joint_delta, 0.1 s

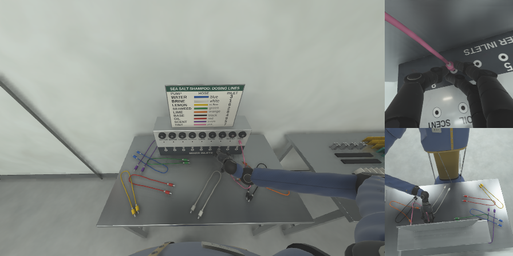R joints 43 54 -92 119 26 -65 -2, 713 -233 940, 79 -3 -62, 23 94 25, 0, tips 0 -12 176, 15 19 178, -15 2 175. Torso joints 927. Base. Camera 138 -9 1748, 73 -1 -68, -1 -100 0

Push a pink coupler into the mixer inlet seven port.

R499501513495467507520500t500507497i500484494m500500500 B500500500
